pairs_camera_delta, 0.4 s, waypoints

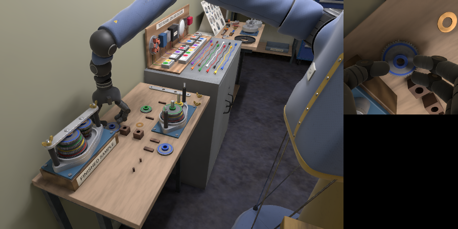R -258 37 1021, 0 81 59, 88 -27 38, 35, tips 0 -29 159, 15 28 160, -15 28 160. Base. Camera 656, 0 -81 -58

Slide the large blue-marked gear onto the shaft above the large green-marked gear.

position x=+0 y=+7 z=+6 grip=+1 thumb thumb_x=+0 thumb_y=+0 thumb_z=+0 index index_x=+0 index_y=+0 index_z=+0 middle middle_x=+0 middle_y=+0 middle_z=+0 | base forward=+0 left=+0 turn_left=+0.0
